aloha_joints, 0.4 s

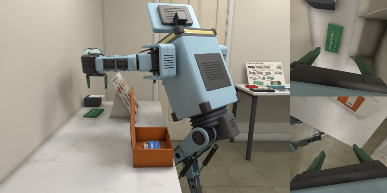R joints 123 31 -93 123 95 -87 2, 381 -91 953, 0 0 -100, 100 0 0, 87. L joints 113 53 -82 92 88 -96 -10, 544 335 953, 0 0 -100, -75 -66 0, 110. Torso joints 409. Base. Camera -767 1031 1223, 74 -63 -23, -65 -76 -1
[1.973, 0.931, -1.427, 1.602, 1.540, -1.670, -0.182, 1.00, 2.142, 0.544, -1.619, 2.151, 1.657, -1.527, 0.031, 0.79, 0.409, 0.000, 0.000, 0.000]

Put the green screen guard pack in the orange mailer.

[1.888, 0.906, -1.442, 1.504, 1.483, -1.580, -0.244, 1.00, 2.143, 0.543, -1.619, 2.151, 1.657, -1.527, 0.031, 0.79, 0.409, 0.000, 0.000, 0.000]
